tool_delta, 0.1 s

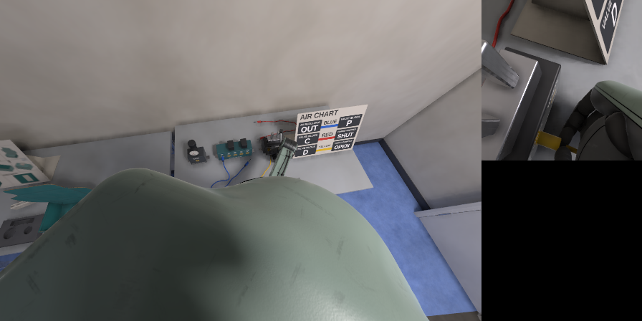R 181 917 488, -64 73 24, 76 65 5, 0, tips 21 44 128, 25 66 130, 8 53 76, -14 51 67. Base. Camera 1801, 0 90 44, 100 0 0

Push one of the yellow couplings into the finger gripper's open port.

R511497502500500499500t503515492i503484491m500500500r500500500 B500500500
